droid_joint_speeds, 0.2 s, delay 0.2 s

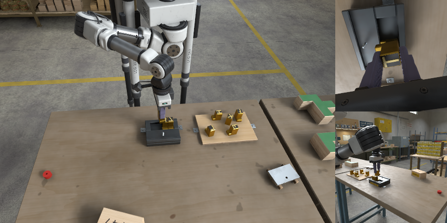R joints 100 109 -77 136 -68 85 134, 520 -149 973, 0 0 -100, -99 13 0, 28. Torso joints 612. Base. Camera 1070 -355 1623, -62 26 -74, 36 93 3

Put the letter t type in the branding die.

[0.00, 0.00, 0.00, 0.00, -0.01, 0.00, 0.00, 1.00, 0.000, 0.000, 0.000, 0.00]
